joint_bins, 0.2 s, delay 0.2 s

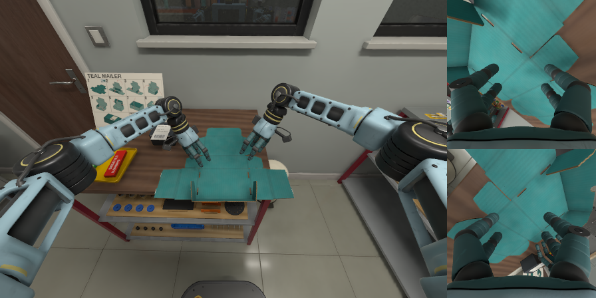R joints 92 29 -98 66 -62 79 72, 553 -106 853, -15 37 -92, -75 56 35, 69, tips 19 -43 131, 19 43 131, -19 43 131, -19 -43 131. L joints 78 26 -81 61 -77 84 72, 552 96 811, -18 -38 -91, 75 55 -38, 70, tips 19 43 130, 19 -43 129, -19 -43 130, -19 43 130. Torso joints 591. Base. Head 0 46. Camera 136 0 1292, 69 0 -72, 0 -100 0

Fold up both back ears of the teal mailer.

116 141 133 126 144 118 145 159 128 128 128 128 128 128 128 128 128 128 128 128 118 140 138 127 144 120 148 159 128 128 128 128 128 128 128 128 128 128 128 128 128 128 128 128 128 128
